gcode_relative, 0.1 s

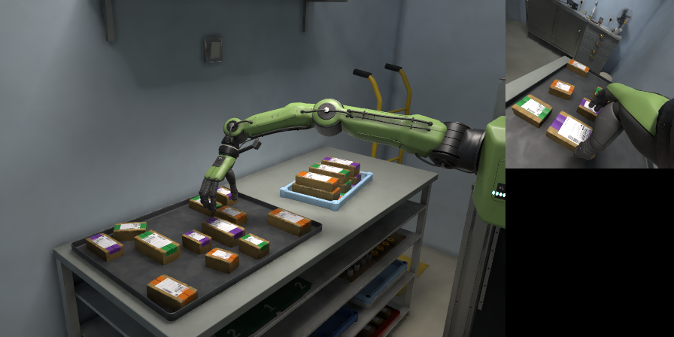R 403 -696 884, -2 13 -99, 100 2 -2, 80, tips 15 -1 124, 21 94 125, 4 94 125, -12 95 122. Base. Camera 1275 178 1438, -71 -62 -34, -66 75 2

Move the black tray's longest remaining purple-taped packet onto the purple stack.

G91 G1 X1.8 Y0.6 Z-8.7 A-0.7 B-0.2 C0.0 S76.9
M100 (thumb) -0.1 2.0 0.0
M100 (index) 0.0 -1.6 0.0
M100 (middle) 0.0 -1.2 0.0
M100 (ring) 0.0 -1.1 0.0
